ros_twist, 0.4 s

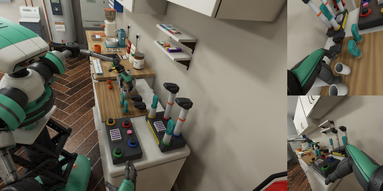R 516 -286 178, -35 82 -45, 71 55 45, 96, tips 15 -12 123, 21 106 124, 4 106 125, -13 107 122, -28 104 102. L 475 446 112, 0 1 -100, -87 49 0, 63, tips 15 -8 124, 24 -86 125, 7 -85 126, -10 -40 66, -21 -39 59. Base. Camera 551 -627 857, 6 80 -60, 99 2 12

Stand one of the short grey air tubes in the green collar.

right_twist: {linear: {x: 0.000, y: 0.000, z: 0.000}, angular: {x: 0.00, y: 0.00, z: 0.00}}
right_gripper: {position: 0.096}
right_thumb: {thumb_x: 0.000, thumb_y: 0.000, thumb_z: 0.000}
right_index: {index_x: 0.000, index_y: 0.000, index_z: 0.000}
right_middle: {middle_x: 0.000, middle_y: 0.000, middle_z: 0.000}
right_ring: {ring_x: 0.000, ring_y: 0.000, ring_z: 0.000}
right_little: {little_x: 0.000, little_y: 0.000, little_z: 0.000}
left_twist: {linear: {x: -0.003, y: -0.004, z: -0.065}, angular: {x: -0.02, y: 0.00, z: 0.00}}
left_gripper: {position: 0.033}
left_thumb: {thumb_x: 0.000, thumb_y: -0.042, thumb_z: 0.000}
left_index: {index_x: 0.000, index_y: 0.039, index_z: 0.000}
left_middle: {middle_x: 0.000, middle_y: 0.032, middle_z: 0.000}
left_ring: {ring_x: 0.000, ring_y: 0.000, ring_z: 0.000}
left_little: {little_x: 0.000, little_y: 0.000, little_z: 0.000}
cmd_vel: {linear: {x: 0.000, y: 0.000}, angular: {z: 0.000}}
